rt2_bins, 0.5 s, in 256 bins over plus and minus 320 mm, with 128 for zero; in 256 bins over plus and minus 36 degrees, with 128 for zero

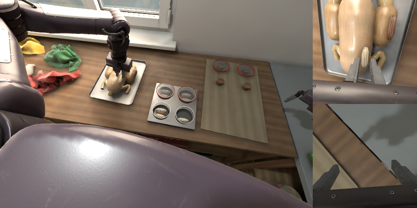R 580 -500 123, 25 -13 -96, -48 -88 0, 110. L 491 359 107, -2 20 -98, 12 -97 -21, 21. Base. Camera 117 21 662, 44 16 -88, 34 -94 0

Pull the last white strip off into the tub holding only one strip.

0 128 128 128 128 128 128 0 129 130 119 128 128 130 206 128 128 128
